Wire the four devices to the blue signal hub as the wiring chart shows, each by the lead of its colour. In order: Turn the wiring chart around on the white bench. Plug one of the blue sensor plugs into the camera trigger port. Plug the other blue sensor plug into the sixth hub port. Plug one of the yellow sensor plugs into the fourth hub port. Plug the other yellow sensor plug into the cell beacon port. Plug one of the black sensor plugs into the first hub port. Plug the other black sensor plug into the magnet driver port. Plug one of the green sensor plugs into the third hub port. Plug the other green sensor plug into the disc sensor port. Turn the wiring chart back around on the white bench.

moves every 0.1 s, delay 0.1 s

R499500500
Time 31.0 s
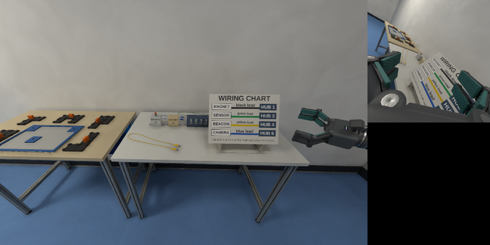C532 R613565359423507563558467575112e687596211 E500532

R499498500
R499494500e500494500
R499488500e500488500
R499483499e500483500
R498479499e500482501
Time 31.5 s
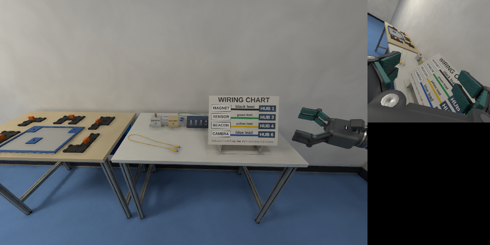C532 R613565359423507563558467575112e687596211 E500532

R498475500e500480502
R499475500e500477501
R500477500e500477500
R499478500e500478500
R499478500e500478500
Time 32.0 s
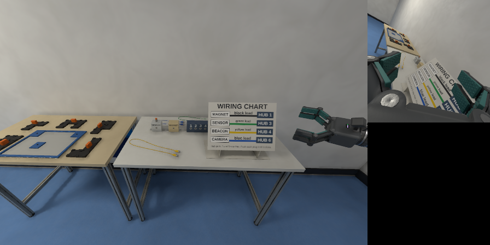C532 R613564359423507563558467575112e687596212 E500532

R499479500e500478500
R499478500e500480500
R499478500e500479500
R499478500e500478500
R499480500e500479499
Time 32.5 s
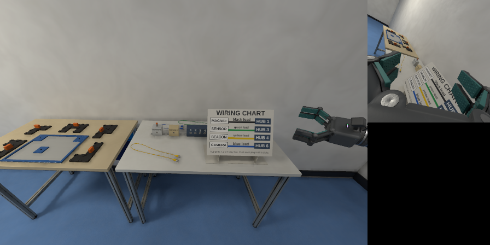C532 R613564359423507563558467575112e687595212 E500532

R499478499e500479500
R499479499e500480500
R499482500e500482500
R499482500e500482500
R499482500e500482500
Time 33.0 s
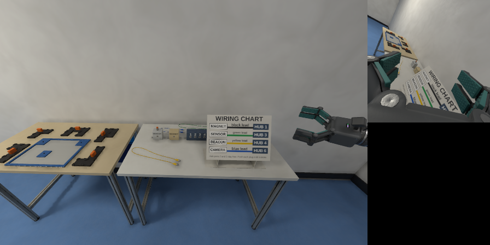C532 R613563359423507563558467575112e687596212 E500532

R499483500e500483500
R499483500e500483500
R499483500e500483500
R499483500e500483500
R499485500e500484499
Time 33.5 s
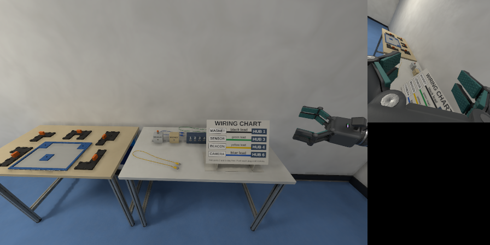C532 R613563359423507563558467575112e687596212 E500532

R499490500e499486498
hold
hold
hold
hold
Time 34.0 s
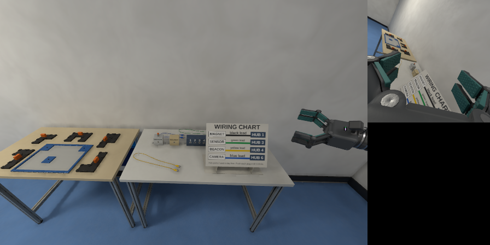C532 R613566359423507563558467575112e687596211 E500532

R499498500
hold
B506500500
B515500500
B526500500
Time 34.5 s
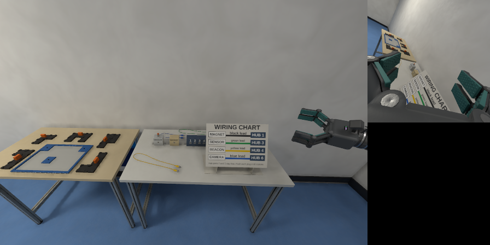C532 R613566359423507563558467575112e687596212 E500532

B536500500
B546500500
B553500500
R499500501 B559500500
B564500500
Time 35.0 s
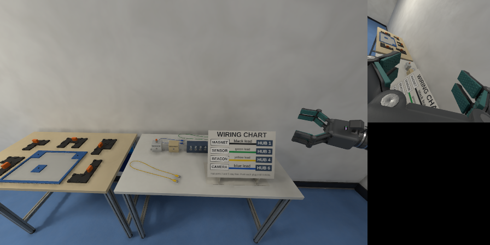C532 R613566359423507563558467575112e687596208 E500532

B567500500
B568500500
B566500500
B562500500
B557500500
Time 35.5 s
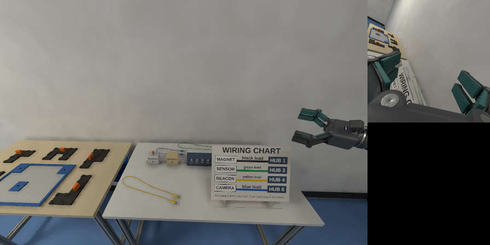C532 R613566359423507563558467575112e687596207 E500532

B550500500
B542500500
B532500500
B521500500
B510500500
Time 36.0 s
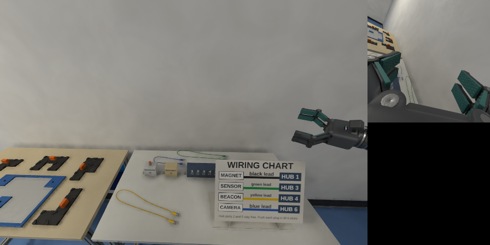C532 R613566359422507563558467575112e687596209 E500532

hold
hold
hold
hold
hold
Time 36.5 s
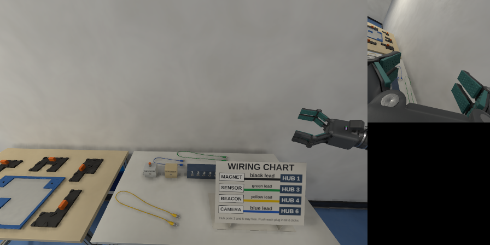C532 R613566359423507563558467575112e687596211 E500532

hold
hold
hold
hold
E500501
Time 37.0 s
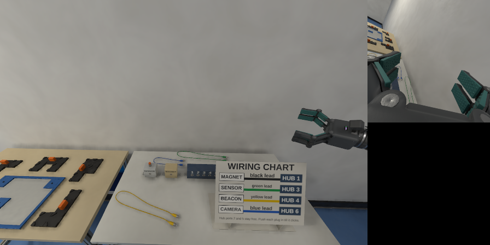C532 R613566359423507563558467575112e687596211 E500532

E492514
E477541
E460570
E450587
E453582
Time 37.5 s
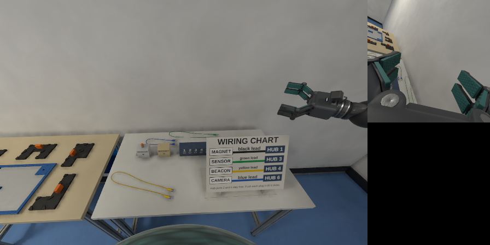C543 R599562371417507555550467580112e688592232 E494543

E468557
hold
hold
hold
hold
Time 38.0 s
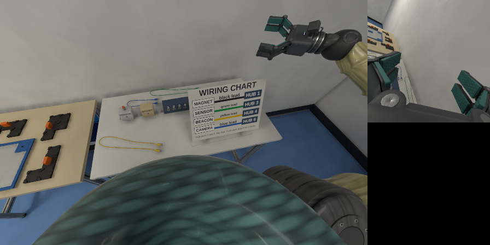C557 R578557387410507543538467586112e685587261 E486557

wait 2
R498501500503499496460
R497504500506498492460
R496507501510497486460
R495510502514495480460
R494512502516492477476
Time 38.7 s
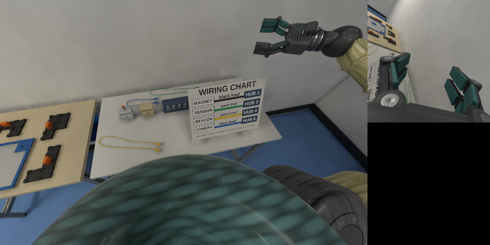C557 R577559387410514541531455584073e685586263 E486557

R493512502517490476500
R493512502517489476500
R493512502517487476500
R494512502516485477500
R494512502515484478500
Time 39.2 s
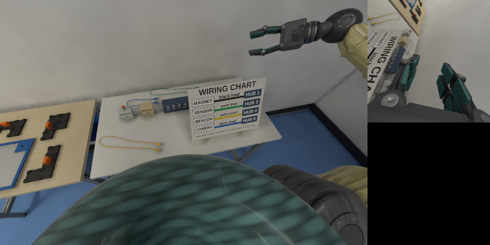C557 R574566389415541533490426566050e685578273 E486557

R494512502515482479500
R493512501514481479500
R493512501513480480500
R494512502513478481500
R494512502511477482500
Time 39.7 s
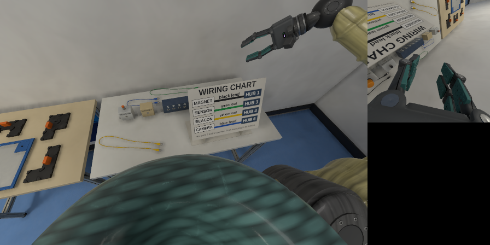C557 R572572389425563521447424537050e682569286 E486557

R494512501510476483500
R494512501509475484500
R494512501508474485500
R493511501507473486500
R494511502506472488500
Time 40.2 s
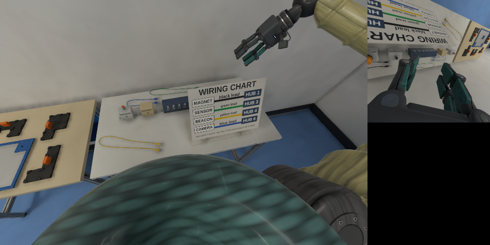C557 R569579390444583504418445486050e677559300 E486557

R494512502505471489500
R494512501503471489500
R494512501502471490500
R494511502501471492500e482488528
R494511501499470493500e481489528
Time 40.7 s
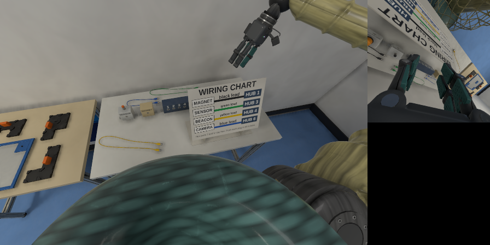C557 R566586391465593486429464439050e669550315 E486557

R494512501498469494500e479490529
R494511502497469495500
R494511501495470496500
R494511501494470497500
R494511501493470498500
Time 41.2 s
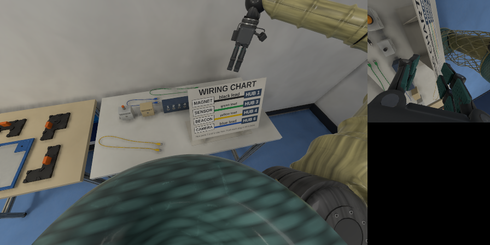C557 R563592392488594467470465411050e658544329 E486557

R495510501491472499500
R495510501491475500500e477490522
R496507501493481501500e480483515
R497504500495487500500e485482509
Re492489504
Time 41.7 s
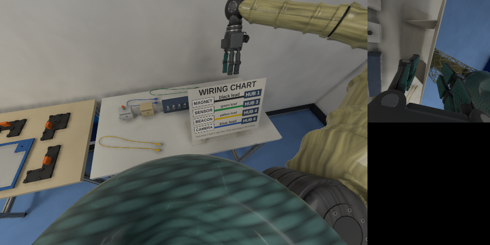C557 R561598393508588453514452413050e646539341 E486557

hold
R500500500500500500500
hold
hold
hold
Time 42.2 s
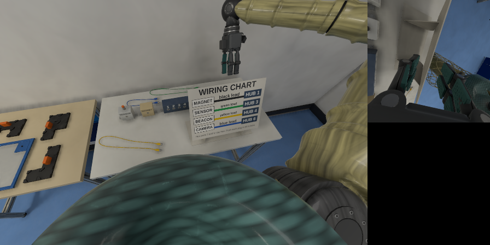C557 R561598393511587451519450415050e644536342 E486557

hold
R499499499
R499499499
hold
hold
R499503496
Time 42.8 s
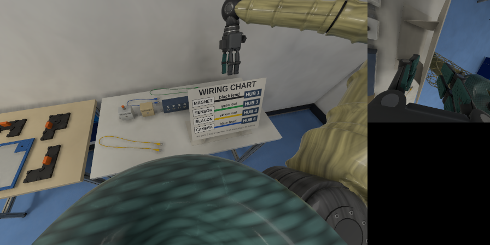C557 R561598393511587451519450415050e644536342 E486557

R500508493e501495497
R502516489500499500500e502493495
R502521486
R502525484
R503525485
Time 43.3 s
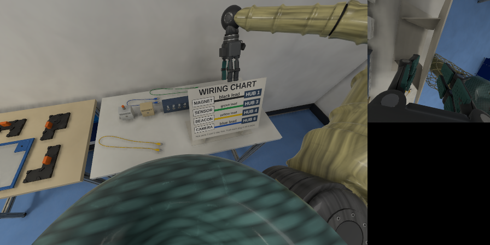C557 R561606388511587451519450416050e645534341 E486557

R503525485
R502523486
R501517490
R501510493
R500505496
